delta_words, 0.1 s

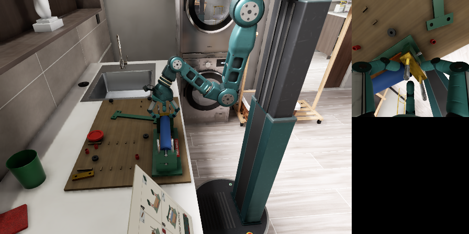R -63 544 823, 1 100 0, 85 -1 52, 50, tips 0 -33 136, 28 16 137, -30 17 137. Base. Camera 672, -1 56 83, 100 2 0

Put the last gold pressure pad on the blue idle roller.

R right 1 up 12 tipaway 0 close 1t500500500i500500500m500499500 B500500500
